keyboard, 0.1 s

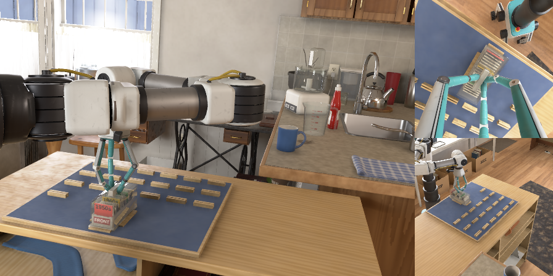R -222 467 1104, 0 100 0, -98 0 19, 6, tips 0 -18 199, 2 3 198, -6 3 197. Base. Camera 561, 2 27 96, 100 -8 0

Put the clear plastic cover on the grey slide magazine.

> thumb 0 -27 9 index 20 26 15 middle -18 15 9
